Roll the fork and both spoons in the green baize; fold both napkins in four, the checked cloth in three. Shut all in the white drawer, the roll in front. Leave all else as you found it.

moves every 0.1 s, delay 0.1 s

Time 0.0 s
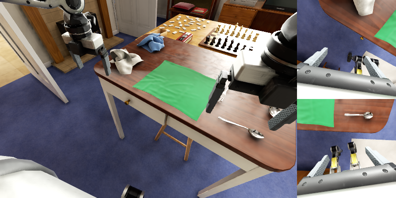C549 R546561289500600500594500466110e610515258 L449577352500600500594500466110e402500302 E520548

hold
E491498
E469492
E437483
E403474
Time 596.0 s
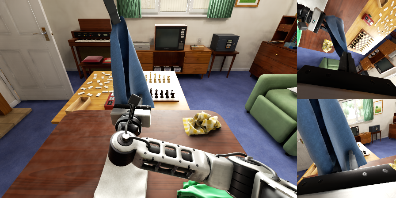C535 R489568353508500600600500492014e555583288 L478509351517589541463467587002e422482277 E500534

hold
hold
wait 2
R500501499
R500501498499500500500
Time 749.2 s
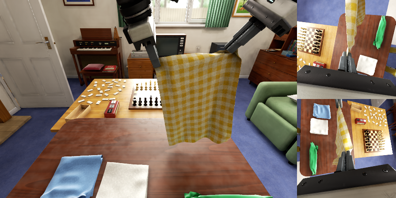C532 R555523348451583528490463592002e608520280 L506530347530591527499529404002e441480279 E500531

R507509504498505503500 L501492505503497507500
R506508503499504502500 L501494504503497506500
R504505502499503501500 L500496503502498504500e506502502
R503503501 L500498502501499502500e501504504
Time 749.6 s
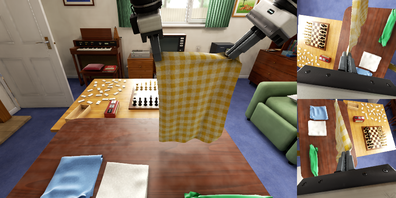C532 R558526349450582529498465594002e609522279 L506527349520592532500533406002e447480278 E500531

R501502501500501500500 Le500503503
hold
hold
L500499500
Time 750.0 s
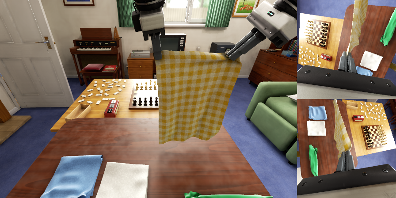C532 R558527350450581530499466594002e610522278 L506526350518593533500534406002e447481279 E500531

hold
hold
hold
hold
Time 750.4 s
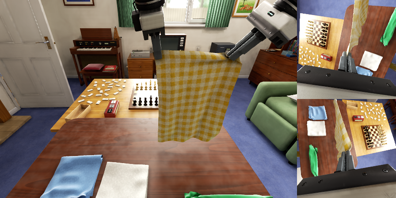C532 R558527350450582530499466594002e610522278 L506526350518593533500534406002e447481279 E500531

hold
hold
hold
hold
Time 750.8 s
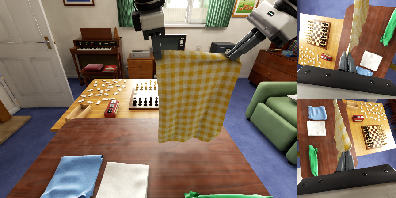C532 R558527350450582530499466594002e610522278 L506526350518593533500534406002e447481279 E500531

hold
hold
hold
hold
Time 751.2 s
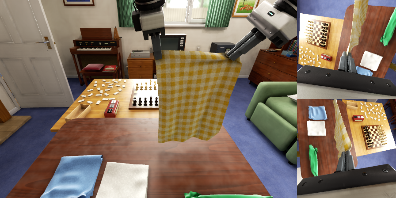C532 R558527350450581530499466594002e610522278 L506526350518593533500534406002e447481279 E500531

hold
hold
hold
hold
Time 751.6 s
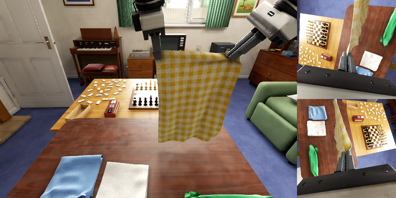C532 R558527350450582530499466594002e610522278 L506526350518593533500534406002e447481279 E500531

hold
hold
hold
hold
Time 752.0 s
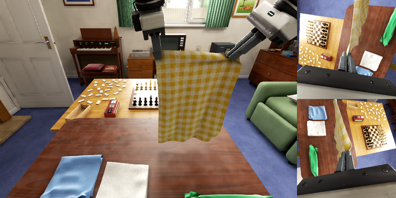C532 R558527350450582530499466594002e610522278 L506526350518593533500534406002e447481279 E500531

hold
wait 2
R500500501 L500500501
R500500502 L500500502501500501500
R500500504501500500500 L499501504
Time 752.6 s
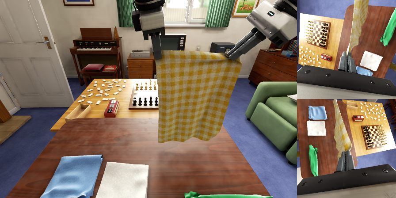C532 R558527350450581530499466594002e609522279 L506526350518593533500534406002e447481279 E500531

R500500506 L499500505502500500500
R499500508502500500500 L499500507502500499500
R499500509503500500500 L498500509503500499500
R499500510503500500500 L498501511503500500500
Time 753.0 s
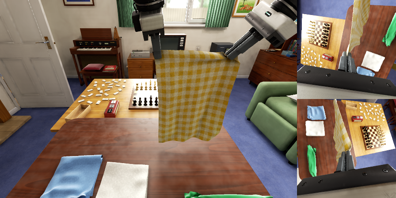C532 R558527353450581531499463593002e608522280 L506526352518592536500536407002e447481280 E500531

R499500512503500500500e497497502 L498500513503500500500
R499501514504500500500 L498500515504500500500
R498500516505501500500 L497501515505500499500e497506507
R498501517505501500500 L497501516505500499500e495509509
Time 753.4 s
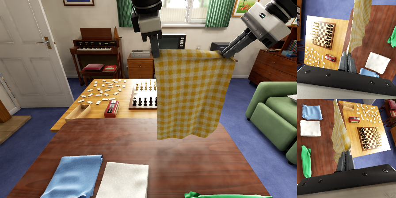C532 R558527357450579535499459591002e607522281 L505527357518590540500540409002e448483281 E500531

R498501517505500500500 L497500517505500499500
R498501517505500500500 L497500517505500500500
R499500516505500500500 L497500517505500500500
R499500516505500500500 L497501517505501499500
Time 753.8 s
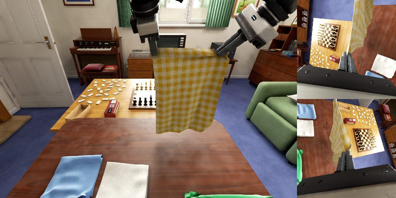C532 R556527366450576541500452588002e604522284 L504527365519586547500548412002e447486285 E500531

R498500516504500500500 L497501516504501499500
R499500515504501500500 L497500514504500500500
R499500513504501499500 L498500513504500500500
R500500511503500500500 L499500511504500500500
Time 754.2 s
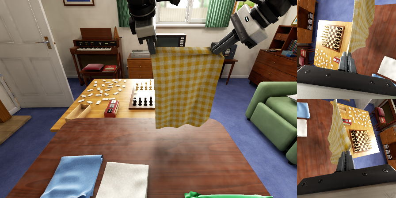C532 R556527371450574545499447585002e601522286 L503527371520583551500552415002e448488287 E500531

R499500510503500500500 L498500510
R499500508 L498500508502500500500
R500500506502501500500 L499500506502500499500
R500500504 L499499504
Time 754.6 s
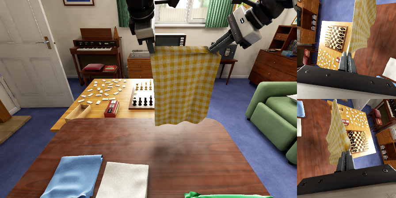C532 R555527376450572548500444583002e599522288 L503527376521581555500556417002e448490288 E500531

R500500503501500500500 L499499503501500500500
hold
hold
hold
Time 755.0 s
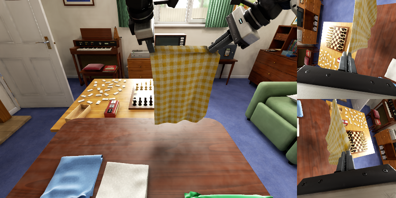C532 R555527377450571549500443582002e599523289 L502527377521580556500557418002e448491288 E500531

hold
hold
hold
hold
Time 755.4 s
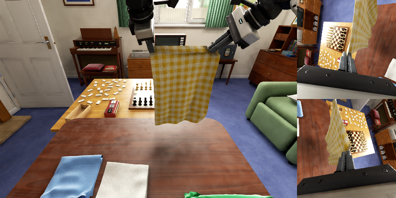C532 R555527377450571549500443582002e599523289 L502527377521580556500557418002e448491288 E500531

hold
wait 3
L500500500e496503503
Le492508507
Le490512510
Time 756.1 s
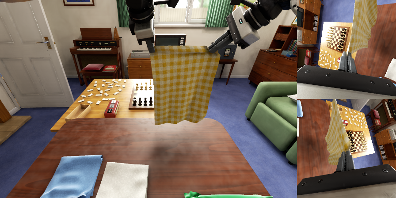C532 R555527377450571549500443582002e599523289 L502527377521580556500557418002e447492290 E500531

Le491514510
Le492515510
Le493516510
Le495517510
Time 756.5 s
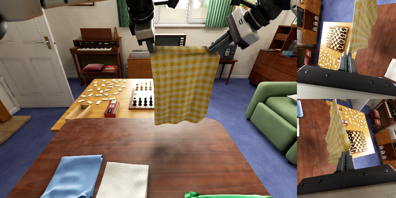C532 R555528377450571549500443582002e599523289 L502527377521580556500557418002e444497293 E500531

Le496518509
Le498518509
Le499518508
Le501518508
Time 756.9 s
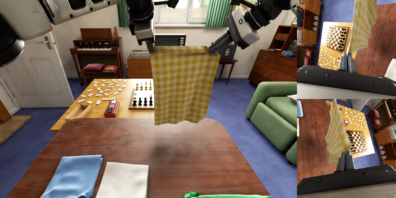C532 R555528377450571549500443582002e599523289 L502527377521580556500557418002e442505297 E500531

Le502518507
Le504519507
Le505519506
Le508518506
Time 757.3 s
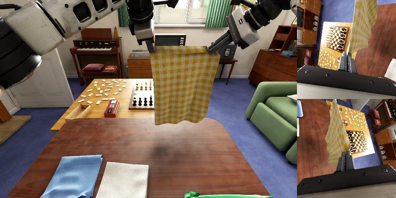C532 R555527377450571549500443582002e599523289 L502527377521580556500557418002e443513300 E500531

L500501500e506515504
R501502499 L500502499e502509502
R501504498 L500504498
R501507496 L500507497
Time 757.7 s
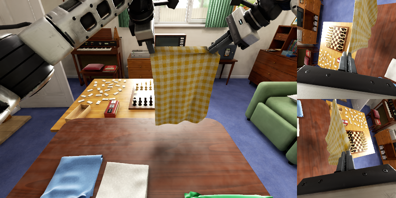C532 R555528377450571549500443582002e599523288 L503528377521580556500557418002e446519302 E500531

R500510494 L499510494
R501513490499500499500 L499513490499500500500
R501515485498500499500 L500515485498500500500
R501517481497500500500e516506487 L500517481497500500500
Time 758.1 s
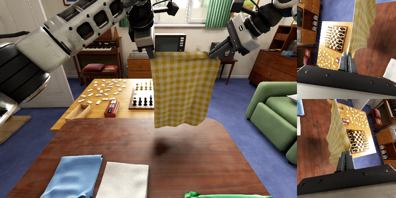C532 R555533373450572548499444583002e604527285 L503533372521581555500556417002e441523303 E500531

R501519479496500500500 L500518479496500500500
R500520477496500500500 L499520477496500500500
R500521476496500500500 L499521476496500500500
R501521476497500500500 L500522476496500500500
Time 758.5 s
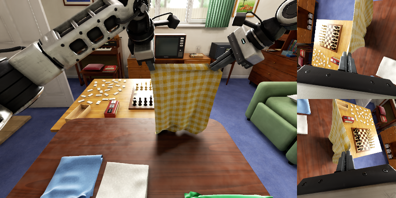C532 R555542363450574545500448586002e611530279 L502542363521583551501552415002e435529304 E500531

R501523476497500500500 L500523476496500500500
R501524476496500500500 L500523476496500501500
R500523476496500500500 L500523477496500501500
R500523476496500500500 L500523477497500500500
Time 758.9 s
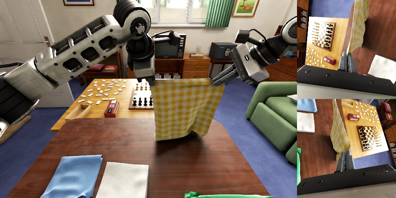C532 R555552353450576541500452588002e617535271 L503552352521586546500547412002e430536303 E500531

R501523476496500500500 L500523477497500500500
R500524476496499500500 L500523476496500500500
R500524476496500500500 L500523476496500500500
R500523476496500500500 L499523477496500500500
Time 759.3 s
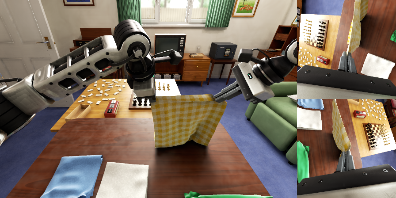C532 R555561344450578538500456590002e620537266 L503561343521588543501544410002e428541303 E500531

R501523476496500500500e509500482 L500523477496500500500
R501523477496500500500 L500523477496500500500
R501523477497500500500 L500523477496500500500
R500524477496500499500 L500523477496500500500
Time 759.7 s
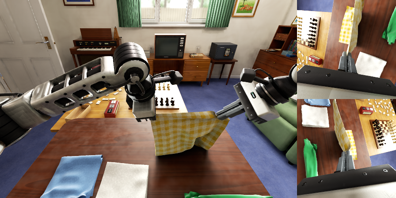C532 R555572332450580533500462592002e625538256 L503572332521590538501538408002e424549301 E500531

R500523477496500500500 L500523477496500500500
R501522478496500500500 L500522478496500500500
R501522479496500500500 L500521479495500500500e502524494
R501521480495500500500 L500521479495500500500e506532492
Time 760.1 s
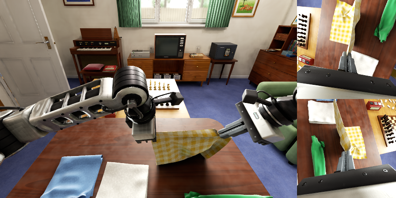C532 R555581324450581529500466594002e626539251 L503581324521592533501534406002e423553300 E500531

R500521480495499500500 L500521480496500501500e507534490
R500521480496499499500 L500521481496500501500e506531489
R501521480496500499500 L500521481495500500500e505529488
R500520480495500500500 L499520481495500500500e504527487
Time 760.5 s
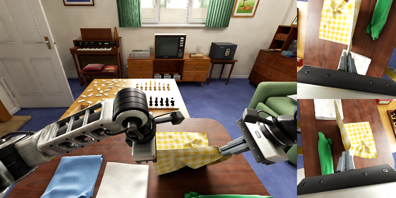C532 R555591314450584523499473596002e628540245 L503591314521594526501526403002e426570294 E500531

R500520481495500500500 L500520480496501500500e503525486
R501520481495500500500 L500520481496500500500e503522486
R501518483496500500500 L500518483496500500500e502519488
R501515486497500500500 L500515486496500500500e502514490
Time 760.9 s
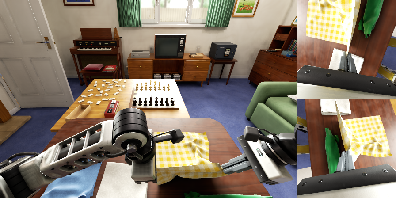C532 R556599307450585518500479598002e628540243 L503599307521596520501521402002e427578290 E500531

R500511490498500500500 L500511489e501511492
R500508493498500499500 L500507492498500500500e501507494
R500504496 L500504496e500504496
R500501498 L500502499
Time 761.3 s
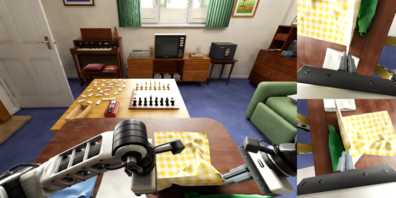C532 R556603303450585515499482598002e628540241 L503603302521596517500517401002e428583286 E500531

hold
hold
L499500500
E500507
E500525
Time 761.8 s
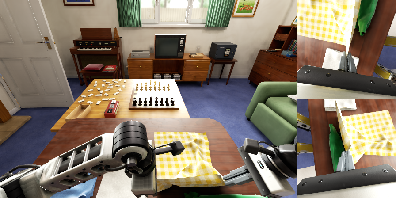C532 R555603303450585515499483598002e628540241 L503603302521596517500517401002e427584285 E500532

E500547
E500558
E500548
hold
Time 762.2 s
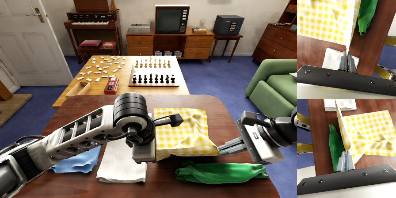C542 R555599304450585515499482598002e628536242 L503599304521596517501517401002e427580287 E500542

hold
hold
hold
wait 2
R501498503 L500497503
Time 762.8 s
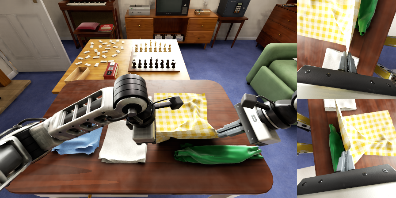C546 R555598305450585515499482598002e628535243 L503598304521596517501517401002e427578287 E500546

R501494506501500500500 L500493506501500501500
R501487511503500500500 L501487511503500501500
R502482516504500500500 L502482516504500500500
R503478520504500500500 L502478520505500500500
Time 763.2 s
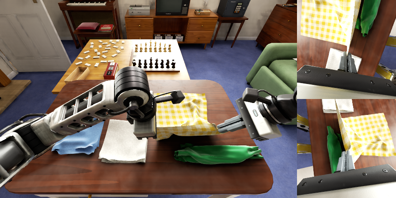C546 R556593309450585518499479598002e628535244 L503593309521596520500521402002e429575290 E500546

R503475523505500500500 L501475523505500500500
R502474524506500500500 L501474524505500500500
R502474524505500500500 L502474524505500500500
R503474524505501500500 L502473524506500500500
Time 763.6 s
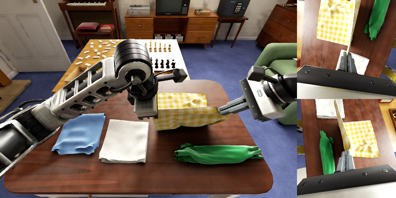C546 R557583318450583524499472596002e628534247 L504583318521594526500527404002e431570294 E500546

R503473525506501500500 L502473524506500500500
R503474524505500500500 L502474524505500500500
R503474524504500500500 L502475525505500500500
R503475525504500500500 L502475525505500500500
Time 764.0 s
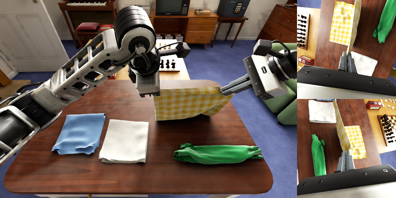C546 R558572329450581530500466594002e627534252 L505572328521592533500534406002e434562299 E500546

R503475525505500499500 L502474525504500500500
R503475525505500499500 L502474525504500500500
R503475525504500500500e494494517 L502475525505500500500
R503475526504500500500e494493517 L502475526505500500500
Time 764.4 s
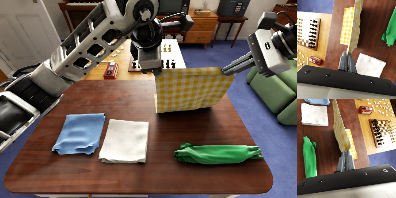C546 R559561339450579535499460591002e624533260 L506561339521590539500540408002e437553303 E500546

R503475525504501500500e491494517 L502475526504500499500
R504476525504501500500e491494517 L502475525504500499500
R504475525504500500500 L502475525504499500500
R504475525504500500500 L502475526504499500500
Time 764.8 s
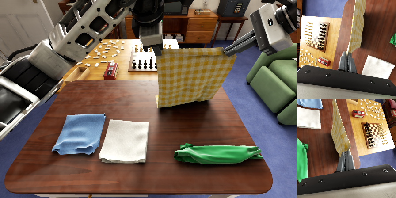C546 R560549352449577540499454589002e619530269 L507549351521587545500546411002e441543306 E500546

R504476525504500499500 L502476525504500500500
R503478523504501499500 L502478523504500500500
R503482519503501500500 L501482520504500500500
R503487513 L501487514
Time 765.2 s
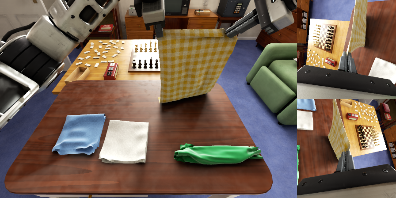C546 R562540362450575543500450586002e615527277 L508540361521585549500550413002e444534306 E500546

R502492508 L500492509
R501495504501500499500 L500496505
hold
hold
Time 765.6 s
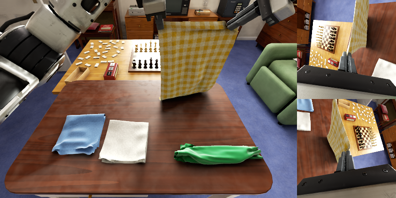C546 R562537364450574544499449586002e613527278 L509537364521584549500551414002e446532306 E500546

hold
hold
hold
hold
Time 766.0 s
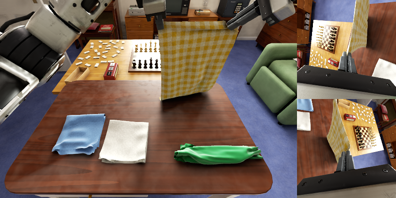C546 R562537364450574544499449586002e613526278 L509537364521584550500551414002e446532306 E500546

hold
R501502499 L499502498
R501504496 L499504496
R501507493499501500500 L499507493
R501510490 L500509489499500500500
R501514486498500500500 L500513485498500500500
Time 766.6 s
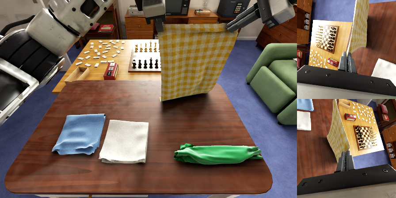C546 R562540362450575544500449586002e615528276 L508540361521584550500551414002e444535306 E500546

R501516482497500500500 L500517483497499501500
R501517481497500500500 L499518482497499501500
R501519481 L500518481497500500500
R501519480497500499500 L500519480497500500500
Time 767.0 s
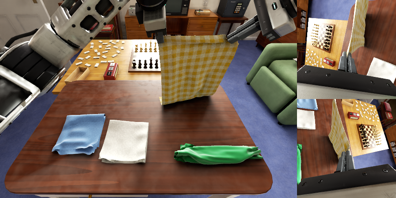C546 R562546355450576542500452588002e618530271 L509546355521586547501548412002e443539306 E500546

R501519480497500499500 L500519480497500500500
R501520480497500500500 L499519480497500500500
R501521479497500500500 L499520479497500500500
R501521479496500500500 L500521479497500500500
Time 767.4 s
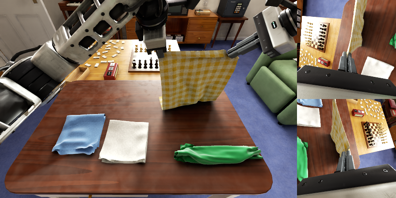C546 R562555346450577539500455589002e623533263 L509555346521588543501544410002e440548304 E500546

R501521479496500500500 L500521479496500501500
R501521479496500500500 L499520479496500501500
R501521478496500500500 L499520479496500500500
R500521479497500499500 L499521479497500500500
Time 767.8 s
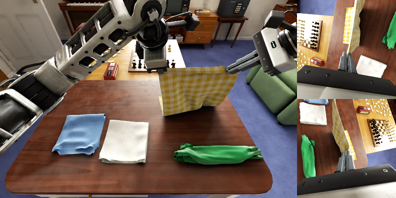C546 R563564337450579535500460592002e625534256 L509564337521590539500540408002e438555302 E500546

R500521479497500499500 L500521479497500500500
R501521479496500500500 L500520480496500500500
R501520479496500500500 L500520480496500500500
R500520480496500500500 L500519481496500500500
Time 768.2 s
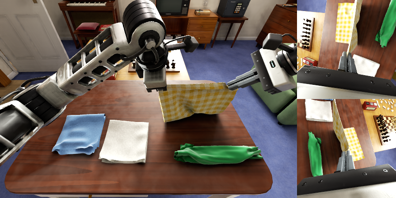C546 R563573328450581531500464593002e627534249 L509573328521591534500535406002e437561300 E500546

R500520481496500500500 L499519482496500500500
R500519483496500500500 L499519483496500501500
R500519483495500500500 L500519483496500501500
R500519483495500500500 L500518483496500500500
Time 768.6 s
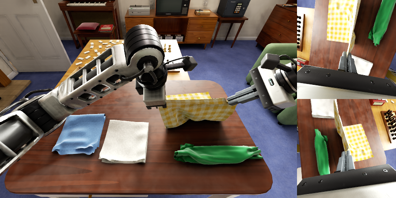C546 R563581321450582526500470595002e628534245 L509581320521593529500530405002e436567297 E500546

R501519483496500499500 L500518483495500500500
R501518483496500499500 L500518484495500500500
R501518484496500500500 L500518484496500500500
R500518485496500500500 L500518484496500500500e499515492
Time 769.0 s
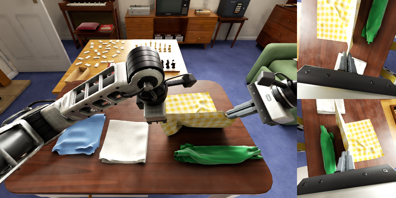C546 R563589313450584521500476597002e629534241 L509589313521595523500523403002e435572293 E500546

R500517485496500500500 L500517485496500500500e500516491
R501514486496500500500 L500513487497500500500e500513491
R501511489497500500500 L500510489497500500500e500510492
R500508493 L500508493e500508494
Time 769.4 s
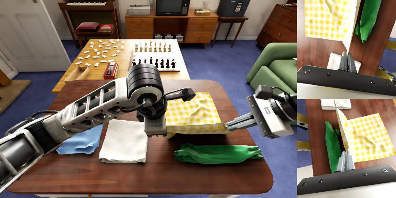C546 R563594308450585517500481598002e629533239 L509594307521596519500519402002e435576290 E500546

R500505496499500499500 L500505496499500500500
R500502498
R500501499 L499501499
hold
